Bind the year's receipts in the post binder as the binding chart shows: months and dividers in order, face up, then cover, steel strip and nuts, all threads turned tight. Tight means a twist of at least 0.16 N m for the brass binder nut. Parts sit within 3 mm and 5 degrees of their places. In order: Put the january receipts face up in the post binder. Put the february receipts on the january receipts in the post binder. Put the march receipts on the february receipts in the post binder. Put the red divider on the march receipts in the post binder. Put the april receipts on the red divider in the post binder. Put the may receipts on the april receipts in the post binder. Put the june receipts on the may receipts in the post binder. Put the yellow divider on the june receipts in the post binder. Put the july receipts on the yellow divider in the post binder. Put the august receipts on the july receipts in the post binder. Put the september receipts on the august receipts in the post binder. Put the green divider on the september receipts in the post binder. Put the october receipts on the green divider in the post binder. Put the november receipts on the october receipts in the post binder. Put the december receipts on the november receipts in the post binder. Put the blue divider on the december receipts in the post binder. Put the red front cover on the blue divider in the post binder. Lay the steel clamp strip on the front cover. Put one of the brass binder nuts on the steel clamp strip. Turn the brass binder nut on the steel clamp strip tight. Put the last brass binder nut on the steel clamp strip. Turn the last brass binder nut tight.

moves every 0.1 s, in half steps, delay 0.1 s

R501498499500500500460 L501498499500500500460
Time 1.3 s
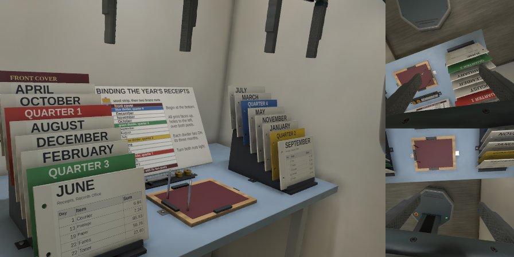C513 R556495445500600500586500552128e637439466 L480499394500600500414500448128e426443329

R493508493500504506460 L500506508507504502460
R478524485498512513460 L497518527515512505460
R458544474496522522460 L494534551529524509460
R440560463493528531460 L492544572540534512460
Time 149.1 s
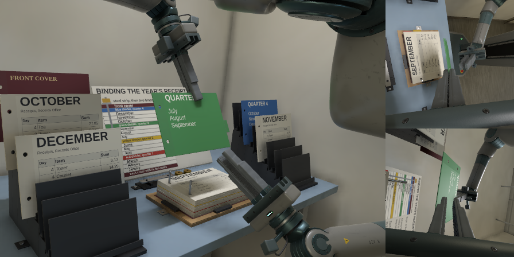C513 R521553429428445542539418458013e650577421 L505528453547585474558449437001e437467394

L550518549466500468500
R501498499 L548516548468500470500
R491490505 L543514542472498474500
R481482512 L535512533478500479500
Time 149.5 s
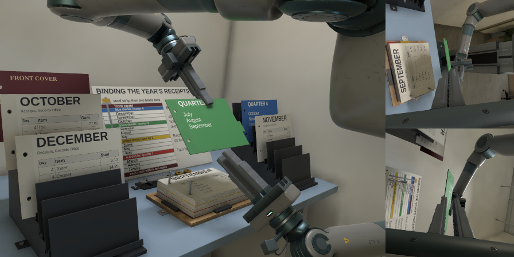C513 R521553430428445542539418458013e650577422 L514531463562565457545425451001e449480412

R471474518 L522506521485500486500
R468472518
R472474517 L504498502
R478480512
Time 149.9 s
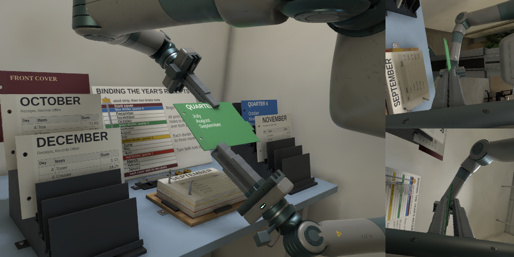C513 R517550432429444543539418458013e647578422 L517533466567556452538418458001e453483417

R487488506
hold
hold
hold
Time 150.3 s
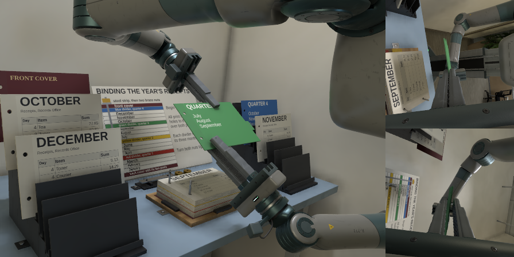C513 R513547434428444542539418458013e645578423 L518533466567556452538418458001e453483417

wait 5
R501498499500500500486
hold
hold
hold
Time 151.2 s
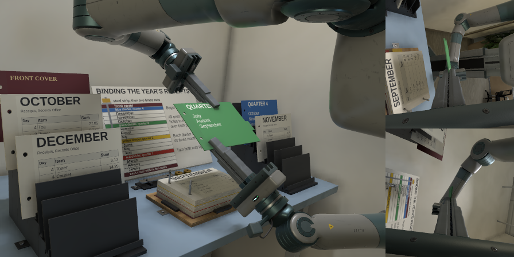C513 R513547434428445542539418458001e645578423 L518533466567556452539418458001e453483417

hold
hold
L500498497500500500513
hold
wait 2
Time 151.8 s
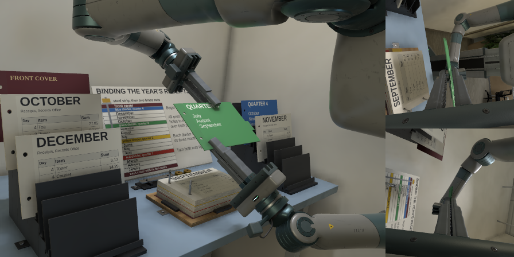C513 R513547434428445542539418458001e645578423 L517533466567556452539418458014e453483417

L492488510
L474468531
R501506501497500497500 L464456543503498500500
R500518503491500490500 L464458541504498502500
R497532505481500482500 L478478514511498506500e496472498
